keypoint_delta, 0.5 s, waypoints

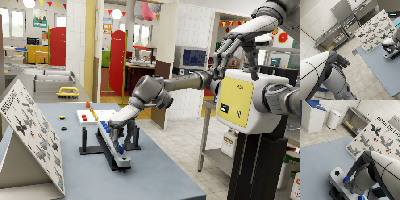R -70 358 783, 0 100 0, -79 0 -62, 4, tips 16 36 134, 18 64 136, 7 48 67, -11 47 60. L 216 55 598, 0 100 0, 93 0 38, 104, tips 9 10 133, 25 -112 135, 7 -113 135, -11 -113 131. Base. Camera 440, 2 23 97, 100 -9 0

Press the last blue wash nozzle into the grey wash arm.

R500493500496500497503500502t509520493i503479492m500500500r499500500 L500500500 B500500500
